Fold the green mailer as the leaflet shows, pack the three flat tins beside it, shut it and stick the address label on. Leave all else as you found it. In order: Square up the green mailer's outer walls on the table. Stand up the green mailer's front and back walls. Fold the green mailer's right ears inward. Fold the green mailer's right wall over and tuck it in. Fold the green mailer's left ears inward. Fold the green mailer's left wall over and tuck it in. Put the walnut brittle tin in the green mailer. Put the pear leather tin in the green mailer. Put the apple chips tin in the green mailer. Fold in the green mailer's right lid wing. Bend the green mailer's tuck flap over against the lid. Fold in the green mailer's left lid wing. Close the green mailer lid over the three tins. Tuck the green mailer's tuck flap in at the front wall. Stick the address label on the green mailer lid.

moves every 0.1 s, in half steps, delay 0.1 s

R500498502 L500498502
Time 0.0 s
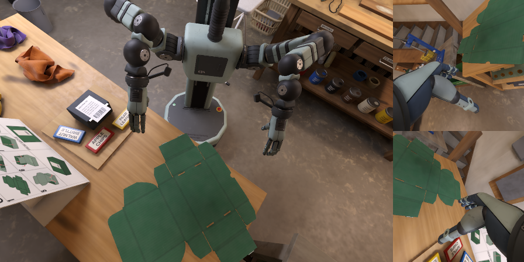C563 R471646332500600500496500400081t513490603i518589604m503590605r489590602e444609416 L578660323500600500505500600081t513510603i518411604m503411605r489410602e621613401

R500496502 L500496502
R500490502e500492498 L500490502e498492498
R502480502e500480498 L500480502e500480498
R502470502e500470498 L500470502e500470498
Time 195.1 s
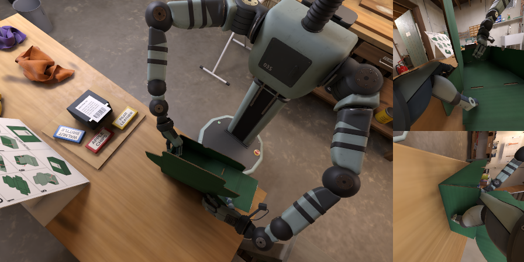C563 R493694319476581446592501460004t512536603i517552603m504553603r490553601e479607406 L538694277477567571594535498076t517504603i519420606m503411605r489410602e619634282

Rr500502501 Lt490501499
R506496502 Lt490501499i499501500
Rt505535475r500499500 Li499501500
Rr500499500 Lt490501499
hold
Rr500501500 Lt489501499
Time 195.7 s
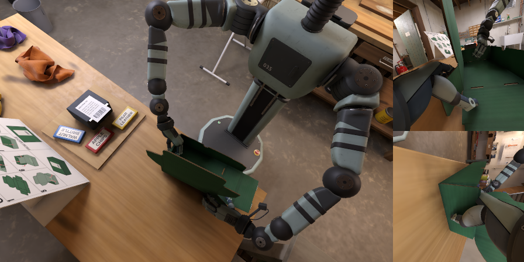C563 R494694320476580445592501461004t513536603i518552603m504553603r490554602e479607407 L538694278477567571594535497075t517504603i517421606m503411605r489410602e620634282

Rr500502500
R504500502
R504506502r500499500
R502512502r500496499
R500518504
R500524504t504535475r500501500
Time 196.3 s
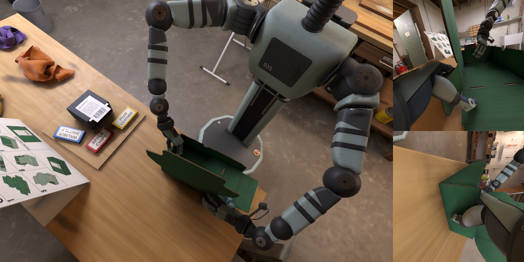C563 R494694320476580445592500461004t513536603i518552603m504553603r490553601e479607406 L539694278477567571594535497075t516503603i517421606m503411605r489410602e619634282

R498530504r500503501
R496536506t506536475 Lt490502499
R494542506r500499500 Li500502501
R494544506 Li501503501
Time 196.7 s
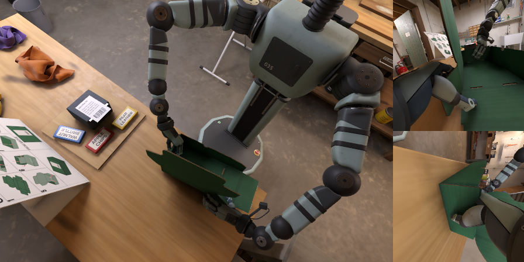C563 R494694320476580445592500460004t512536603i518552603m504552603r489555602e479608406 L539694278477567571594535497075t515503603i517420606m503411605r489410602e619634282

hold
Rr500501500 Lt490502499
Rr500502500
Li502502500
R494544506t506531481i500491496m500498499r500499500
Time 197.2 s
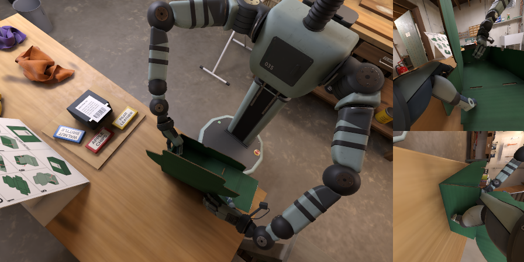C563 R494694320477580445592500460004t512536603i517552603m504552603r489555602e479608405 L539694278477567571594535498074t515502603i516420606m503411605r489410602e619634282

R494546506t505527485i500493498m500499500
R494548506t504524487i500495498m500501500
Rt504522489i499497499r500501500
Rt503521490m500501500r500502500
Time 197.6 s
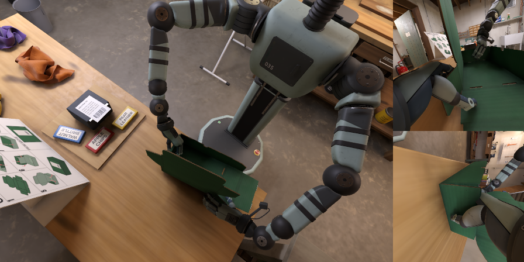C563 R494694320477580445592500460005t512536603i518552603m503553603r489554602e479608405 L539694278477567571594535498074t515502603i517420606m503411605r489410602e619634282

Rt504520491i499498500m500501501 Li502503501
Rt504519492r501500500
Rt504518492i500499500m500501501r500499500
Li502504501
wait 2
Rt503518493r500501500 Li502503500
Rt503517493m500501500 Li502502500
hold
Rr500499500
R492546508
hold
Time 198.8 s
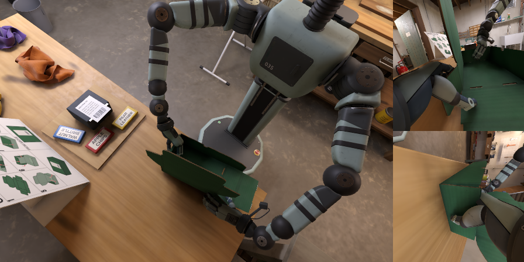C563 R494695320477581445592499461007t511535604i517553604m503556604r490554602e479608405 L539694278477567571594535498074t515502603i517420606m503411605r489410602e619634282

R492546508496494500500r500501500
Li502503501
hold
Rr500499500
Rt503516493i500500499
R492548506t503515494i500501500m500501500r500499500
R494548506t503514495i500502500r500501500
Rt503513495 Li503503500
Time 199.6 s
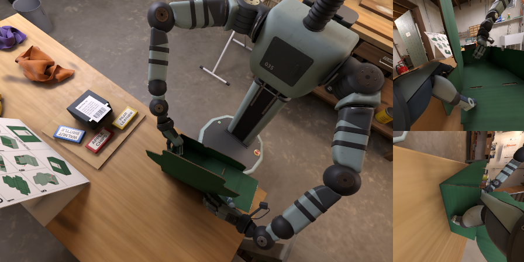C563 R494695320477581445592499461008t511534604i517554604m503556604r490554602e479608405 L539694278477567571594535498074t515502603i517420606m503411605r489410602e619634282

Li503502500
Rt503512496i500501501
Lt489502499
Rm500501501 Li502502501
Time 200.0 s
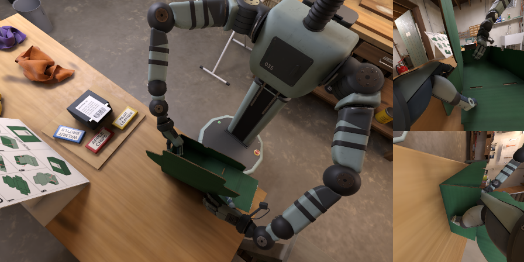C563 R494695319478581445592499461010t511533604i517555604m503557604r489555602e479609405 L539694278477567571594535498074t515502603i518420606m503411605r489410602e619634282

hold
Rm500501500 Li502503501
R496502498500500500500i500501500 L496502498500500500500
Li502502500
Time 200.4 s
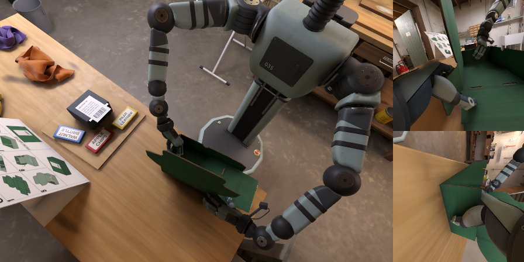C563 R494695320477582448592500460010t511534604i517556605m503558604r489555602e479607405 L539694278477567571594534498074t515502604i518421607m503411605r489410602e619634282

R498506496t503512496i500499500m500499500r500499500 Li501501500
hold
Li500499500
R500514504 Li500499500
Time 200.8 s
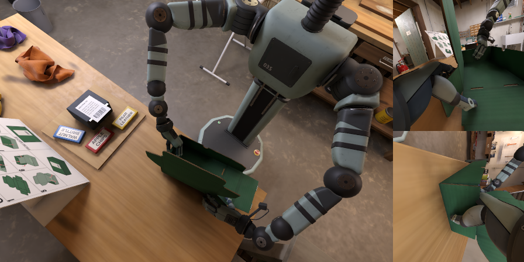C563 R493695319477581446592499460008t512535604i517555605m503557604r490555602e479607405 L538694277477567571594534499075t514503604i518422607m503411605r489410602e620633282

R497538512496498502500
R495554516496498504500 Li501499500
R493556518 Li501499500
R493556518500496502500 Li502499500
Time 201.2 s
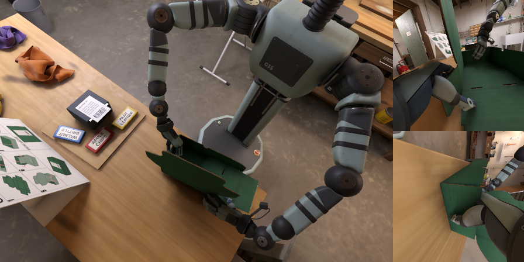C563 R493695319476580445592499460008t512535604i517555605m503557604r490555602e479608405 L539693278476567571594535499074t512502604i517420606m503411605r489410602e620633282

R494504498500500500500 L494502498500500500500t493503499
hold
Rt503511496i500499499m500499500r500499500
Rr500499500 Lt493501499
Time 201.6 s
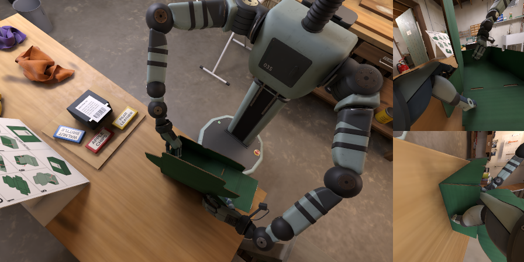C563 R492695318477582448591500459007t512536604i517555605m503557604r489555602e480607403 L538693277477567571594534499077t513504604i518419606m503411605r489410602e620633282

Li500499500
Rt501511496 Lt495501499
Li500499499
Li500498499
Lt496502499
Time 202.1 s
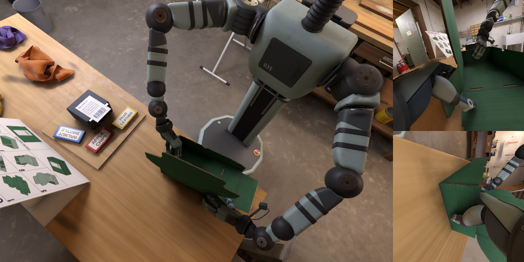C563 R492695318476581446591500459007t513536604i517555604m503556604r489555602e480607404 L538693277477567571594534499077t512504603i518418606m503411605r489410602e620633282

hold
Lt497502499i500497499
L500502502500500500500i500495499
hold
Lt498501500i500497500
Rr500498500 Li500499500
Lt499502500
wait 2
Lt500502499
Rt500511496
hold
Ri500500501 Lt500502500
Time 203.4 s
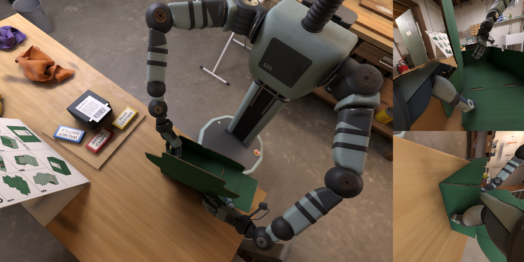C563 R493695318476581446591500459007t512536604i517555605m503556604r489554602e480607404 L538693277477567571594534499081t513505603i518411604m503411605r489410602e620633282

hold
Rt501511496i500499500
Lt500501500
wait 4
L509488488500496500500
R502504504t502519491i500495498m500497499r500498499 L519474477500492500500
Rt504529483i500488496m500494498r500497499 L532460470500488500500
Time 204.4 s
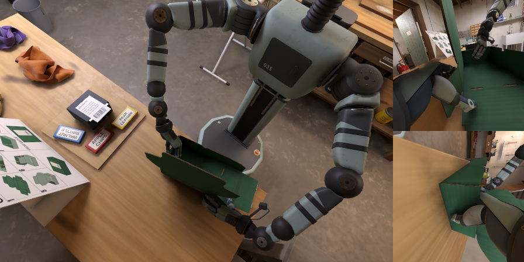C563 R492695318476581446591500459006t512536604i517555604m503556604r489554602e480607404 L539692276475567570594534501081t513505603i518411604m503411605r489410602e623631281

Rt505531481i500486495m500493497r500496499 L544456470500486500500
Rr501494498 L553454473500484500500t500503501
Rr501493498 L561454479500484500500t500504500
L568450495500488502500t500504500
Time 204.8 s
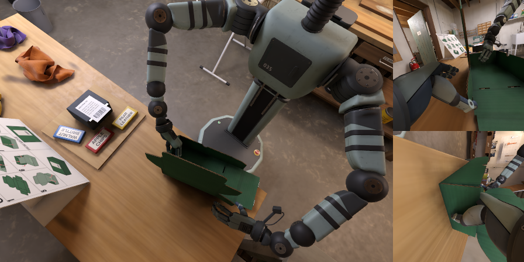C563 R493695318477581446592499460004t513538603i518554604m503555604r489555602e480607404 L549683269468567567594534511081t513507604i518411604m503411605r489410602e639624278

R500504506498500500500 L572450512500494502500
R500504506498502500500 L565454521500498500500
R502504508498504500500 L553464523
R501504510498506500500 L529480515
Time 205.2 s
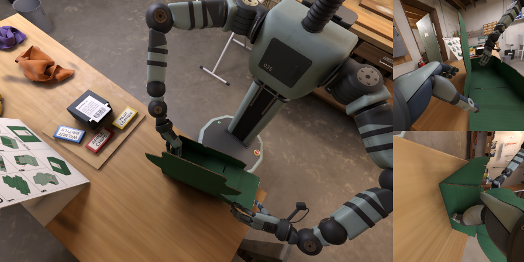C563 R493695318477581446591499460004t513538603i518554604m503555604r490555602e479607404 L561674270465567565593534515081t513510603i518411604m503411605r489410602e653618280

R501504510498510500500
R501504510498512500500
R503504512498514500500
R505504514498516500500
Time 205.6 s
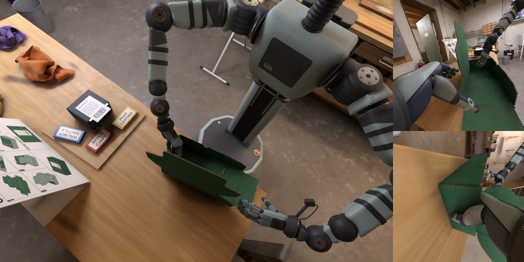C563 R493695319474581447589499454004t512538603i518554604m503555604r490555603e479608406 L565672272465567565593534515081t513510603i518411604m503411605r489410602e657617281

R507504514500514502500
R507504512500514502500
R505504510498512500500
R503504510498508500500
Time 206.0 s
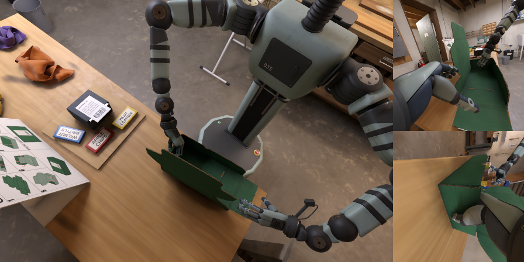C563 R494695321468581450584499445004t512538603i518554604m503555604r490556603e479607408 L565672272465567565593534515081t513510603i518411604m503411605r489410602e657617281

R502504508498506500500
hold
hold
hold
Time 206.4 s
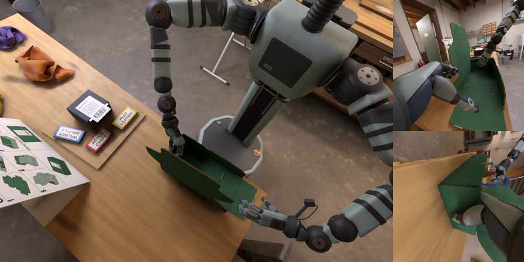C563 R494695321467581451581498442004t512538603i518554604m503555604r490556603e479608409 L565672272465567565593534515081t513510603i518411604m503411605r489410602e657617281

hold
L502498502
hold
L502498502
hold
hold
R500498502500500500500
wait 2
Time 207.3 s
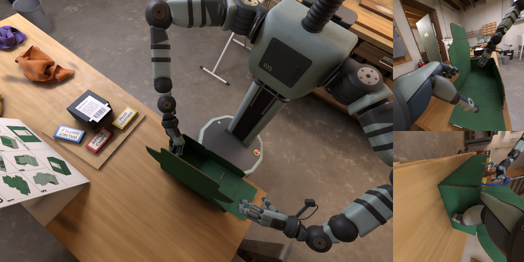C563 R494695321467581452581499442004t512538603i518554604m503555604r490556603e479608409 L565672272465567565593534514081t513510603i518411604m503411605r489410602e657617281

hold
Rt505526486i499489497m501494498
Rt502511495i500495499m500497499r500497499
Rt500499500i501500500m499500500r500501500
Ri500501500m499501500
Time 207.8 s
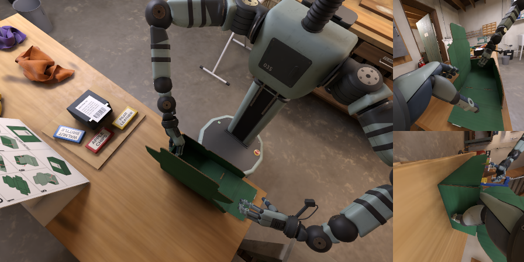C563 R494695321467581452581499442005t512537604i518554604m503555604r490556603e479608409 L565672272465567565593534515081t513510603i518411604m503411605r489410602e657616281

R500500502r500501500
Rt500500499i500501500m500502500r500501500
Rt500499500i500502500m500503500r500503500
Rt500493499i500507500m500506500r500506500
Rt500483500i500511501m501510501r500508500
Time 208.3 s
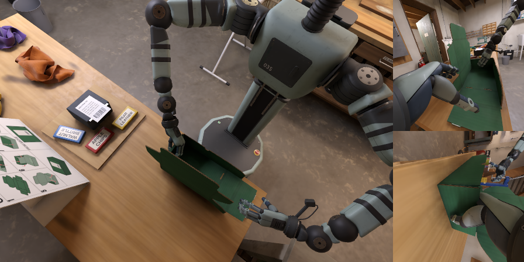C563 R494694321467581452581498442011t512534604i518557604m503558604r490558603e479608409 L565672272465567565593534515081t513510603i518411604m503411605r489410602e657616281

Rt500479500i500514501m501512501r500510500
Rt500480501i500514501m501513501r500510499
Rt500484500i500513500m500513500r500511499
Rt500487500i500512500m500512500r500511500
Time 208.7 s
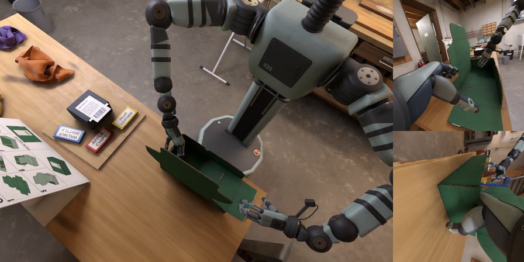C563 R494694321467581452581498442050t512511604i518575606m504574605r489571602e479608409 L565672272465567565593534515081t513510603i518411604m503411605r489410602e657617281

Rt500488500i500509500m500512500r500512500
Rt500488500i500509499m500512500r500510500
Ri500507499m500507500r500507500
Ri500504499m500503500r500503500
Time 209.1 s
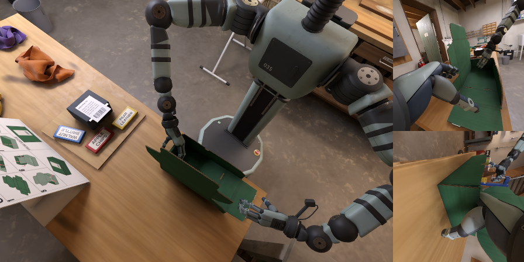C563 R494694321467581452581498442075t512499604i518585605m503587605r489583602e479608409 L565672272465567565593534515081t513510603i518411604m503411605r489410602e657617281

Ri500501500m500499500r500499500
Ri500498501m500498500
Ri500498500m500497500
Rm500497500
Ri500498500m500497500
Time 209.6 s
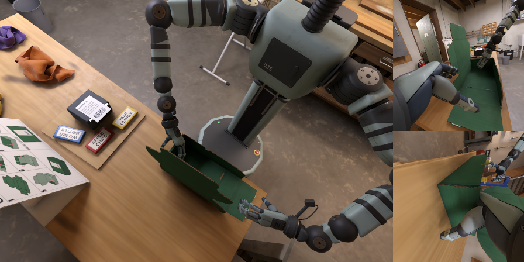C563 R494694321467581452581498442078t512496604i518586605m503587605r489583602e479608409 L565672272465567565593534515081t513510603i518411604m503411605r489410602e657617281

Ri500498500
R504498502
R508492502m500499500
R510472506506500494500
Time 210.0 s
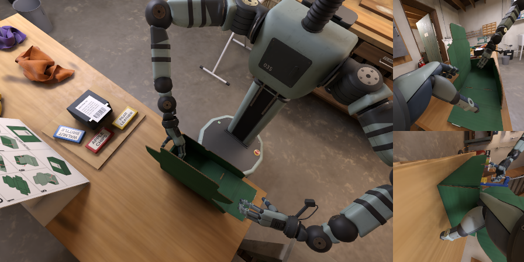C563 R495694322467581452581499442075t512496604i518583605m503584605r489583602e479608409 L565672272465567565593534515081t513510603i518411604m503411605r489410602e657617281

R512448509515498487500
R510440506523498479500
R506446502527498477500 L502498502
R502454494529498477500
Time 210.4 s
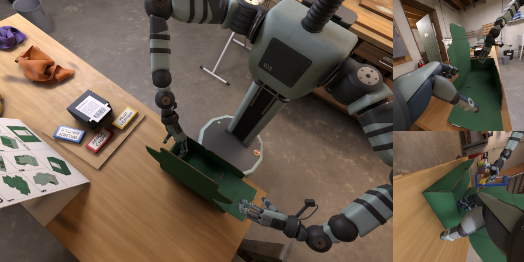C563 R497685323477589462582497442075t512496604i518583605m503583605r489583602e479600410 L565672272465567565593534514081t513510603i518411604m503411605r489410602e657616281

R501460490531498478500
R511468481531500480500
R528476469529500481500
R550494456523500487500
